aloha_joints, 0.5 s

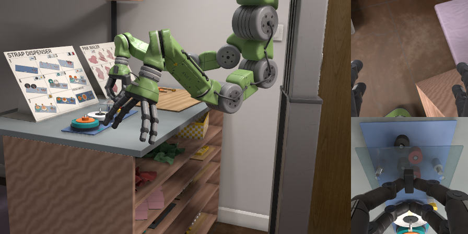R joints 3 26 38 49 148 138 -37, 635 -145 74, 7 34 -94, -98 20 0, 9, tips 19 -13 146, 18 12 146, -18 6 144, -18 -8 144. L joints 45 -11 65 77 130 135 -129, 425 541 133, 30 30 -91, 82 -57 8, 126, tips 18 74 147, 18 -74 147, -18 -74 147, -18 74 147. Torso joints 677. Base. Camera 182 1621 449, 10 -96 -24, -99 -11 3
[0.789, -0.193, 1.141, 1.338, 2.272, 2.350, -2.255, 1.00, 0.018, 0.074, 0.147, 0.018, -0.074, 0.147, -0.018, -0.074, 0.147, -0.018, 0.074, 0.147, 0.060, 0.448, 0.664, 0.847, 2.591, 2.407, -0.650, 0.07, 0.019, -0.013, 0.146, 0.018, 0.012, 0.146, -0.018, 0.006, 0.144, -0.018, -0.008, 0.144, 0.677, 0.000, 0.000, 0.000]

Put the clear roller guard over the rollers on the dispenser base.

[0.789, -0.192, 1.141, 1.338, 2.272, 2.350, -2.254, 1.00, 0.018, 0.074, 0.147, 0.018, -0.074, 0.147, -0.018, -0.074, 0.147, -0.018, 0.074, 0.147, 0.064, 0.447, 0.666, 0.847, 2.590, 2.409, -0.654, 0.00, 0.019, -0.007, 0.144, 0.018, 0.004, 0.142, -0.018, 0.003, 0.142, -0.018, -0.005, 0.142, 0.677, 0.000, 0.000, 0.000]
